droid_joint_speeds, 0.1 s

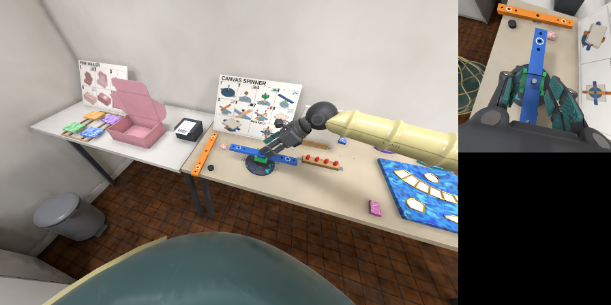R joints 97 29 86 114 106 53 -18, 603 162 117, -9 57 -82, 99 15 0, 52. Torso joints 547. Base. Camera 118 43 577, 58 38 -72, 55 -84 0

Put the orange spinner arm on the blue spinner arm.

[0.27, -0.23, -0.21, 0.19, -0.59, -0.30, 1.36, 0.54, 0.000, 0.000, 0.000, 0.00]
